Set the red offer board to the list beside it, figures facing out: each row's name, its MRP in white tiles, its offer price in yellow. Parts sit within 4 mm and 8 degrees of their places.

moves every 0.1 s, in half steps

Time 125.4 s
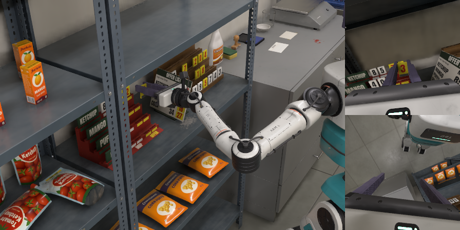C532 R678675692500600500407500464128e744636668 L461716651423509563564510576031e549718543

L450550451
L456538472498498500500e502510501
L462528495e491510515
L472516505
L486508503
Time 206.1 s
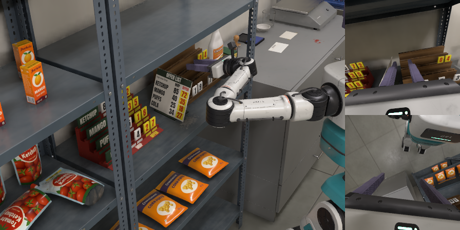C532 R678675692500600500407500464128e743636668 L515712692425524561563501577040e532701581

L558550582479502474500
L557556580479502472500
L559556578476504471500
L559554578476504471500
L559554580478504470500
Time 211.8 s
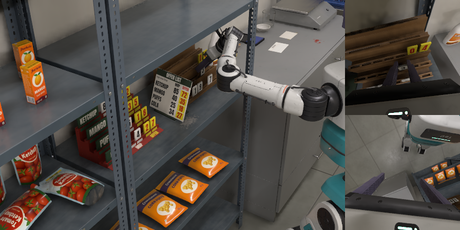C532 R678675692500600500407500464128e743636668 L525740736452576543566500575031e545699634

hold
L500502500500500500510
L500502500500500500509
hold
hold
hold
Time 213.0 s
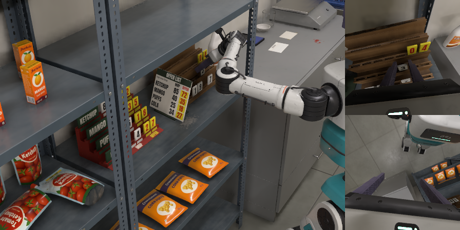C532 R678675692500600500407500464128e743636668 L525740736445569547565500576040e543700632

L505496497521496528500
L503498497521494528500
L503496497521496528500
L503496497521496528500
L503496495521496528500
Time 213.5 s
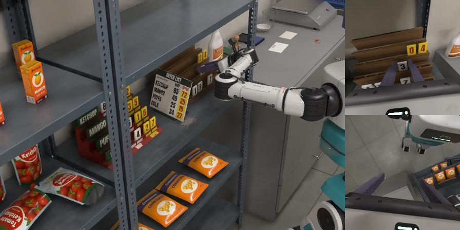C532 R678675692500600500407500464128e743636668 L526739735428541556562501578040e542705630

L505496497521496528500
L503496497521494526500
L504496499519496524500
L503496497515496519500
L503498497512498514500
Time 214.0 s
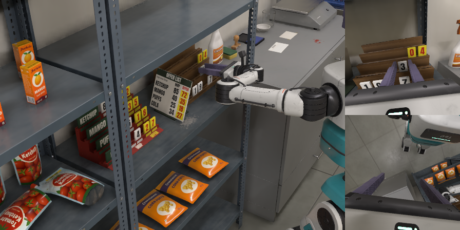C532 R678675692500600500407500464128e743636668 L528737734420513558559500581040e544712632

hold
hold
hold
L500500500500500500480
hold
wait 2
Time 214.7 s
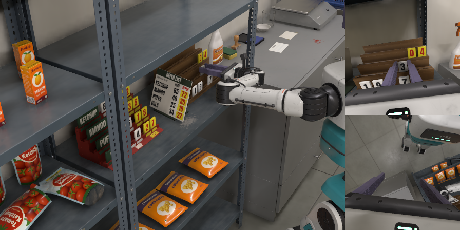C532 R678675692500600500407500464128e743636668 L528737734419509559559500581031e545712632

hold
hold
L500496500
L500480500
L501462498e495478497
L510462491e495476497
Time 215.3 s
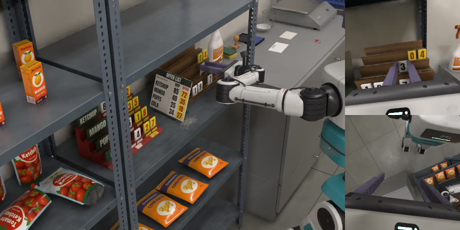C532 R678675692500600500407500464128e743636668 L528733734419509559559500581031e544710632

L518470483
L513476470
L500472459
L479464443499498502500
L464458431
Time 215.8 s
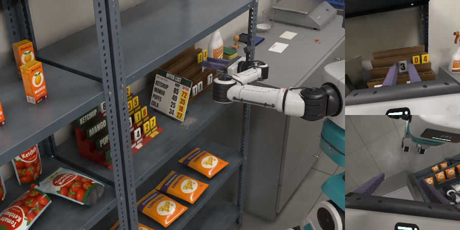C532 R678675692500600500407500464128e744636668 L529725724419509558559500581031e539706625

L454452423498500500500
L451450420498500500500
L450450418499500502500
L452450417
L452452417499498502500
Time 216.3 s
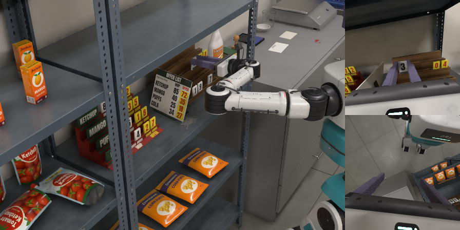C532 R678675692500600500407500464128e744636668 L516711701419509559559502581031e531701597

L450454418
L448458416498500500500
L447466412498500500500
L446478408499500502500
L446488408499500502500
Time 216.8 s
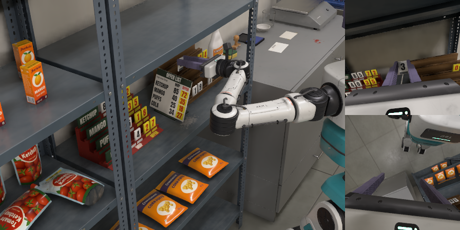C532 R678675692500600500407500464128e744636668 L501701677419509558559504581031e535701566

L446500408499498502500e550520395
L448512408
L449528412498500500500
L449540414496500501500
L450548418e562514429
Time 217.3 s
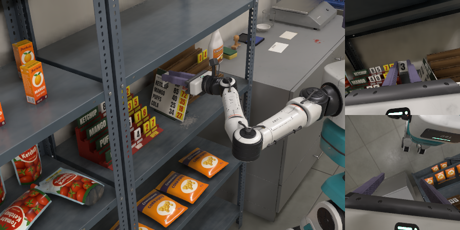C532 R678675692500600500407500464128e744636668 L486706652419508558558507581031e550705539

L453556421498500500500e559518442
L453560421e556522453
L454560423498500500500
L454560423498500500500
L454560423498500500500
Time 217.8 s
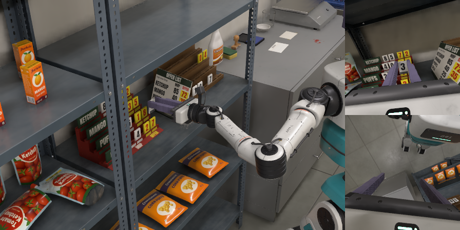C532 R678675692500600500407500464128e744636668 L473722631419509558558509581031e565711526

L456560423499500502500
L457560426
L460554440498498500500
L462544456
L464532480
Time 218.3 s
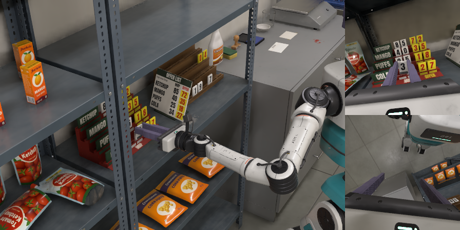C532 R678675692500600500407500464128e744636668 L462737613419508557558510581031e572724525

L469524500
L481512505498500500500
hold
hold
hold
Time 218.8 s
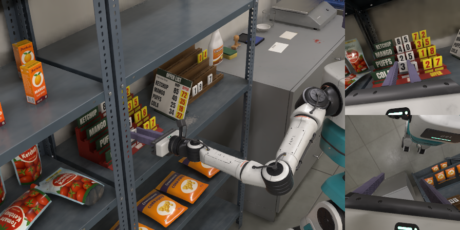C532 R678675692500600500407500464128e744636668 L457740613419509557558511581031e570726527

L493504506
L488506509501500498500
L488506509
L491508506
L495512503
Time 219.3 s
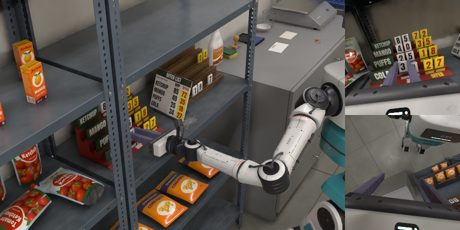C532 R678675692500600500407500464128e744636668 L455742615419509557558510581031e568727529

L499514502
L503510503
L503506503502500500500
L500504500511500493500
L497506495517502487500
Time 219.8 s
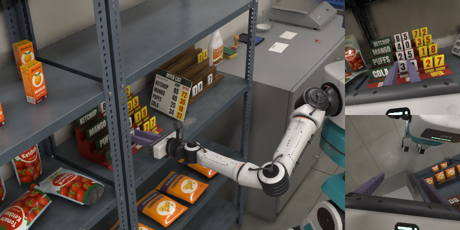C532 R678675692500600500407500464128e744636668 L455744615419509557558506581031e568730530

L497508497512502491500
L500510498
hold
hold
hold
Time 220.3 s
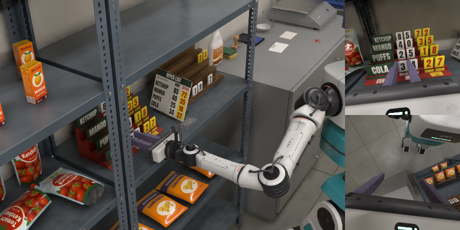C532 R678675692500600500407500464128e744636668 L454746615419509559559500581031e569732530

L500500500500500500510
L500500500500500500509
hold
hold
hold
hold
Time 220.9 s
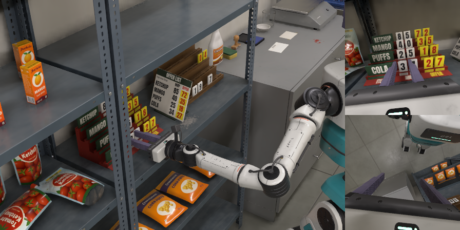C532 R678675692500600500407500464128e744636668 L454746615419509559559500581040e569732530

L509498496
L524496488500500498500
L544488487497500497500
L564478492494500493500
L575474495494500491500e537432458
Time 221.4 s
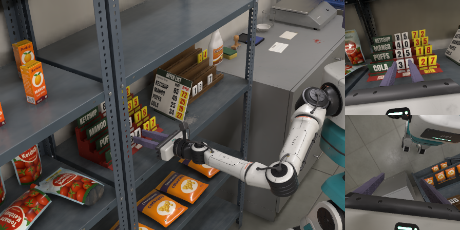C532 R678675692500600500407500464128e744636668 L464743612420513558559500581040e574724524

L580472496494500491500
L569474495494500493500
L551480497497500495500
L531488500497500497500
hold
